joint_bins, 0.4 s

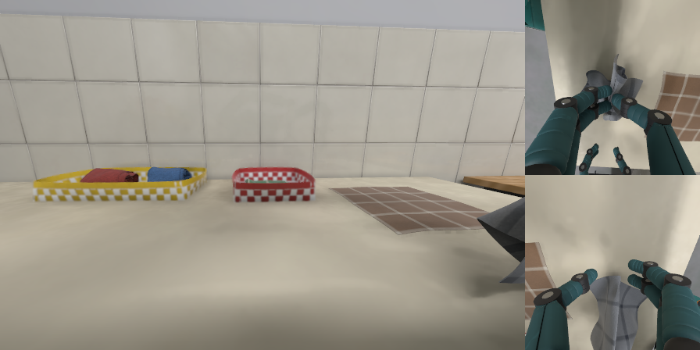R joints 92 138 -80 128 114 -69 -173, 291 -468 863, -1 10 -100, -100 -3 0, 42, tips 0 -30 145, 12 29 146, -12 29 146. L joints 153 0 -85 72 -58 80 103, 287 -260 928, 0 0 -100, 100 5 1, 0, tips 0 7 144, 12 -8 146, -12 -8 145. Torso joints 358. Base. Head -3 12. Camera 185 -5 933, 98 -5 -21, -5 -100 0

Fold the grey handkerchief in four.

154 125 114 114 134 113 129 85 128 128 128 128 128 128 128 128 128 128 143 136 128 128 144 89 1 128 128 128 128 128 128 128 128 128 128 128 128 128 128 128
